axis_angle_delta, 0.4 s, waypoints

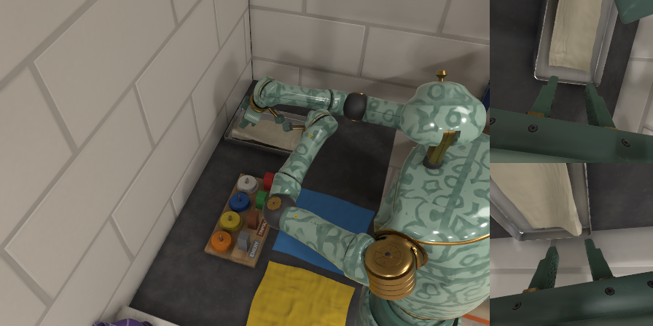R 729 -140 916, 50 -5 -86, -21 96 -18, 38. L 520 -182 917, 44 -42 -79, 18 -82 54, 38. Base. Camera 89 749 1987, 38 -52 -77, -84 -54 -5

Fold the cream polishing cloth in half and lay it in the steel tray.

right position: -0.5 0.1 1.1; rotation: 0.92 0.40 -0.03 0.9
left position: -0.6 0.0 1.1; rotation: 0.99 0.11 0.01 1.4
base: 0.0 0.0 0.0
